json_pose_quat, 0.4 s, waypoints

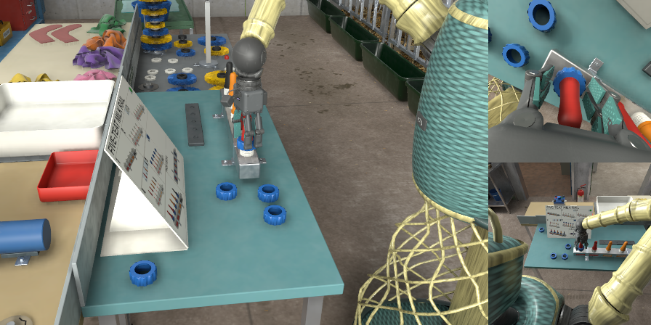R 612 -140 113, 0 0 -100, 39 -92 0, 64. Base. Camera 639 1053 717, -1 -87 -50, -100 1 2
{"arm": {"position": [0.612, -0.140, 0.113], "rotation": [0.001, 0.980, 0.201, 0.000], "gripper": 0.064}, "base": [0.000, 0.000, 0.000]}

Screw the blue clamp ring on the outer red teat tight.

{"arm": {"position": [0.612, -0.140, 0.112], "rotation": [0.001, 0.808, 0.589, 0.000]}}
